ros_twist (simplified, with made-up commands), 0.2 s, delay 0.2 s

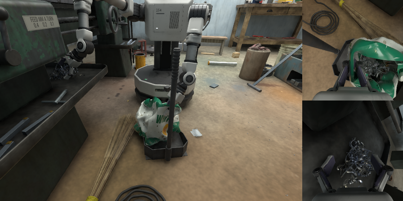R 534 -597 436, 5 -77 -63, -59 -53 61, 96. L 652 13 264, 37 -47 -80, -79 -61 0, 1. Camera 1303 -1 733, -85 -8 -52, -10 100 0

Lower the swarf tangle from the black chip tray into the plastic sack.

right_twist: {linear: {x: -0.023, y: 0.042, z: -0.003}, angular: {x: 0.00, y: 0.00, z: 0.00}}
right_gripper: {position: 0.096}
left_twist: {linear: {x: 0.000, y: 0.000, z: 0.000}, angular: {x: 0.00, y: 0.00, z: 0.00}}
left_gripper: {position: 0.000}
